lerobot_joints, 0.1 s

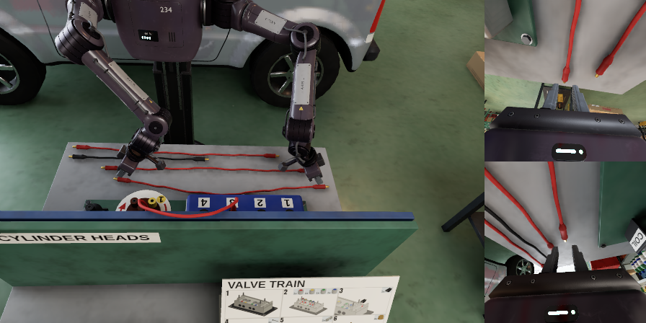R joints 100 -9 -138 74 -77 22 89, 474 -116 71, -8 -51 -86, 97 -22 4, 26. L joints 94 58 -126 72 -69 -19 22, 490 577 69, 0 52 -85, -100 -7 -4, 26. Torso joints 779. Base. Camera 1160 193 1001, -62 9 -78, 4 100 8
{"right_j1.pos": 99.6, "right_j2.pos": -9.0, "right_j3.pos": -137.6, "right_j4.pos": 73.6, "right_j5.pos": -77.3, "right_j6.pos": 21.6, "right_j7.pos": 88.6, "right_grip.pos": 24, "left_j1.pos": 94.2, "left_j2.pos": 58.1, "left_j3.pos": -125.8, "left_j4.pos": 72.2, "left_j5.pos": -68.6, "left_j6.pos": -18.9, "left_j7.pos": 22.0, "left_grip.pos": 24, "t1.pos": 779.1, "forward.pos": 0.0, "left.pos": 0.0, "turn_left.pos": 0.0}

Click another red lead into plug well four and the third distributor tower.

{"right_j1.pos": 95.6, "right_j2.pos": -12.9, "right_j3.pos": -141.0, "right_j4.pos": 67.3, "right_j5.pos": -78.9, "right_j6.pos": 23.3, "right_j7.pos": 84.0, "right_grip.pos": 24, "left_j1.pos": 89.6, "left_j2.pos": 56.5, "left_j3.pos": -123.9, "left_j4.pos": 68.1, "left_j5.pos": -67.4, "left_j6.pos": -21.4, "left_j7.pos": 17.8, "left_grip.pos": 24, "t1.pos": 779.9, "forward.pos": 0.0, "left.pos": 0.1, "turn_left.pos": 0.0}
